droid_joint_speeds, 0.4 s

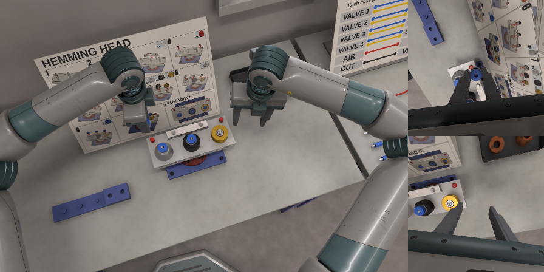R joints 111 54 -96 109 -75 96 -109, 555 -310 186, 1 0 -100, -27 -96 -1, 66. L joints 101 11 -85 83 100 -99 156, 616 -22 189, 0 0 -100, 99 -13 0, 28. Torso joints 641. Base. Camera 233 -95 959, 37 -9 -93, -24 -97 0

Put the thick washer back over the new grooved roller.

[0.00, 0.41, 0.02, -0.15, -0.11, 0.16, -0.54, 0.49, 0.00, -0.48, 0.02, -0.30, -0.02, 0.03, 0.14, 0.82, 0.002, 0.000, 0.000, 0.000]
